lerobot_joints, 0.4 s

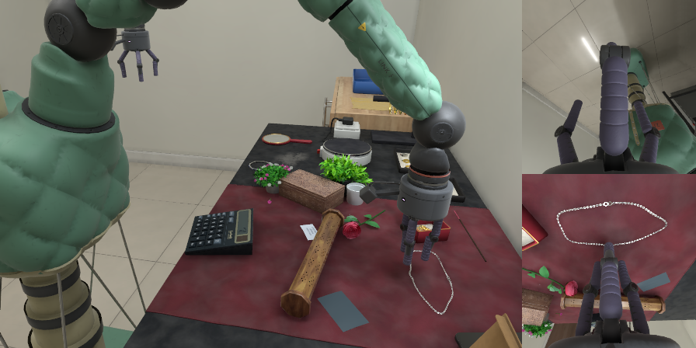R joints 92 43 10 64 2 42 -34, 10 -802 50, 1 0 -100, -86 -50 0, 31. L joints -20 41 10 88 -25 50 38, 544 -3 234, 0 0 -100, 0 -100 0, 102. Torso joints 267. Camera -617 -648 477, 89 19 -42, 21 -98 0
{"right_j1.pos": 92.2, "right_j2.pos": 43.4, "right_j3.pos": 10.2, "right_j4.pos": 64.3, "right_j5.pos": 1.8, "right_j6.pos": 41.7, "right_j7.pos": -33.7, "right_grip.pos": 31, "left_j1.pos": -20.1, "left_j2.pos": 41.3, "left_j3.pos": 10.5, "left_j4.pos": 88.2, "left_j5.pos": -24.8, "left_j6.pos": 50.0, "left_j7.pos": 37.8, "left_grip.pos": 100, "t1.pos": 267.3}

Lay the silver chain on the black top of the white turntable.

{"right_j1.pos": 92.1, "right_j2.pos": 45.4, "right_j3.pos": 10.5, "right_j4.pos": 63.0, "right_j5.pos": 1.7, "right_j6.pos": 40.7, "right_j7.pos": -33.5, "right_grip.pos": 31, "left_j1.pos": -20.1, "left_j2.pos": 41.3, "left_j3.pos": 10.5, "left_j4.pos": 88.2, "left_j5.pos": -24.8, "left_j6.pos": 49.9, "left_j7.pos": 37.8, "left_grip.pos": 100, "t1.pos": 267.3}
